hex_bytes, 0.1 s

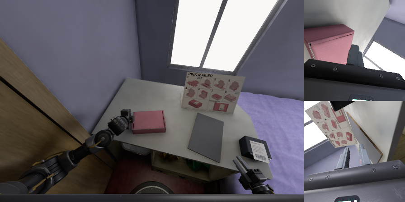R 479 702 173, -11 26 96, -17 95 -27, 26. L -136 637 435, 14 64 75, -3 -76 65, 0. Base. Head 0 49. Camera 779, 0 75 66, 100 0 0

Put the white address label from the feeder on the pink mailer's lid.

8E07F678082B8737D3C4380A81A81785779A8A2FF6800800800800800
